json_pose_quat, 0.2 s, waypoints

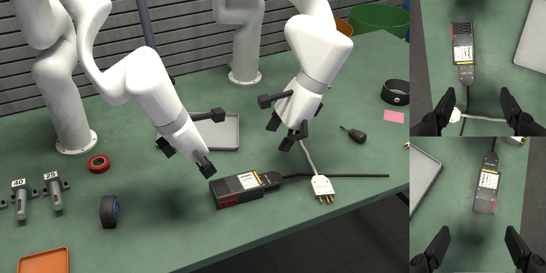R 476 -135 146, 6 39 -92, 100 -9 3, 89. L 512 84 142, -13 -40 -91, -95 33 -1, 75. Camera 1045 -472 774, -65 40 -64, 55 84 -3
{"right": {"position": [0.476, -0.135, 0.146], "rotation": [0.124, -0.721, -0.663, -0.158], "gripper": 0.089}, "left": {"position": [0.512, 0.084, 0.142], "rotation": [0.172, 0.567, -0.796, 0.128], "gripper": 0.075}}

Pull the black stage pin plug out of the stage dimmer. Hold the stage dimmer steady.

{"right": {"position": [0.487, -0.122, 0.116], "rotation": [0.142, -0.758, -0.608, -0.191]}, "left": {"position": [0.534, 0.077, 0.113], "rotation": [0.177, 0.569, -0.792, 0.137]}}
